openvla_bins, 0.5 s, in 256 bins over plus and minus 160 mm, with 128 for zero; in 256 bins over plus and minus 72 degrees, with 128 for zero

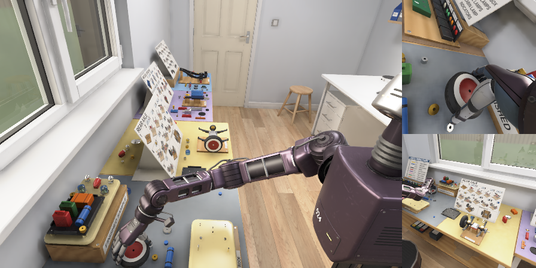R -203 359 734, -4 86 51, -79 29 -54, 81, tips 13 -11 103, 18 94 102, 3 92 105, -11 88 103, -24 89 84. Base. Camera 734, 3 -86 -50

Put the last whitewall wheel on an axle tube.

131 119 128 127 127 129 240 128 128 128 128 128 128 128 128 128 128 128 128 128 128 128 128 128 128
